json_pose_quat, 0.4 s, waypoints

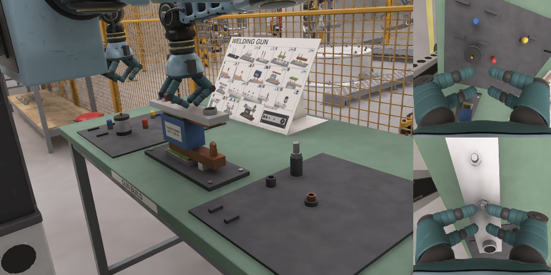R 328 -22 149, 0 0 -100, 99 -14 0, 12, tips 19 -14 109, 19 14 109, -19 14 109, -19 -14 109. L 334 378 165, 0 0 -100, 97 25 0, 18, tips 19 17 109, 19 -17 109, -19 -16 109, -19 17 109. Base. Camera -129 -778 381, 52 79 -33, 81 -58 -9
{"right": {"position": [0.328, -0.022, 0.149], "rotation": [0.001, -0.756, -0.654, -0.002], "gripper": 0.012, "thumb": [0.019, -0.014, 0.109], "index": [0.019, 0.014, 0.109], "middle": [-0.019, 0.014, 0.109], "ring": [-0.019, -0.014, 0.109]}, "left": {"position": [0.334, 0.378, 0.165], "rotation": [0.000, 0.611, 0.792, 0.002], "gripper": 0.018, "thumb": [0.019, 0.017, 0.109], "index": [0.019, -0.017, 0.109], "middle": [-0.019, -0.016, 0.109], "ring": [-0.019, 0.017, 0.109]}, "base": [0.000, 0.000, 0.000]}

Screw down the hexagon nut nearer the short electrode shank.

{"right": {"position": [0.346, -0.015, 0.149], "rotation": [0.000, -0.335, -0.942, -0.001], "gripper": 0.010, "thumb": [0.019, -0.012, 0.109], "index": [0.019, 0.011, 0.109], "middle": [-0.019, 0.011, 0.109], "ring": [-0.019, -0.012, 0.109]}, "left": {"position": [0.334, 0.377, 0.165], "rotation": [0.001, 0.612, 0.791, 0.004], "middle": [-0.019, -0.016, 0.108], "ring": [-0.019, 0.016, 0.109]}, "base": [0.001, 0.000, 0.000]}
